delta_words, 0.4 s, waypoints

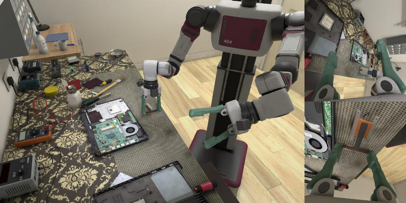R -12 690 880, 1 98 -19, 90 8 43, 66. L 136 462 498, -89 46 5, -44 -87 22, 100. Camera 1502, -1 59 81, 100 1 0

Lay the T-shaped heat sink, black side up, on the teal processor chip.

R left 60 up 45 near 54 tipaway 1 ccw 27 tipleft 6 close 13 L down 1 near 1 tipaway 0
